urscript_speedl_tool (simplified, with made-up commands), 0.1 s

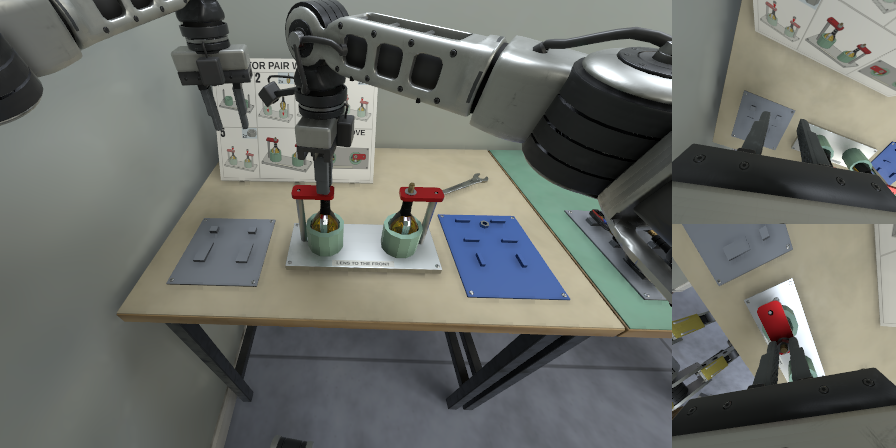R -20 262 373, 0 100 0, 19 0 98, 16. L -202 210 499, 0 100 0, 99 0 14, 39. Base. Head 8 44. Camera 421, 0 70 72, 100 0 0

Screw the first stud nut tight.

right: speedl(in_tool([0.006, -0.005, 0.001, 0.01, 0.03, 2.09]), a=5)
right: rq_move(255)
left: speedl(in_tool([0.000, 0.000, 0.000, 0.00, 0.00, 0.00]), a=5)
left: rq_move(165)
set_base([0.000, 0.000, 0.00])
set_head([0.00, 0.00])
